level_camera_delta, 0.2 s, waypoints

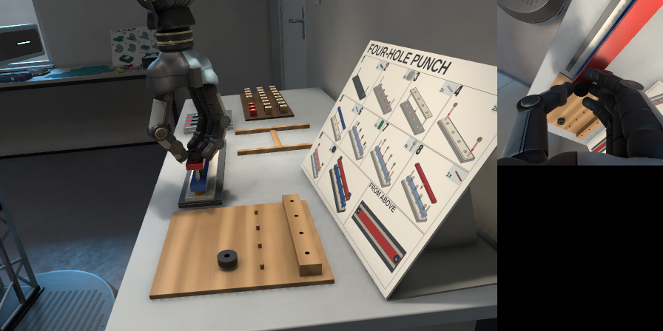R -124 243 653, 1 100 0, 82 -1 57, 24, tips 0 -23 175, 30 15 176, 0 25 179, -30 16 176. Base. Camera 360, -3 40 91, 100 8 0

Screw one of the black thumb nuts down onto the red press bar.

R500499500500550500485t500508497i500499500m500489497r500500500 B500500500
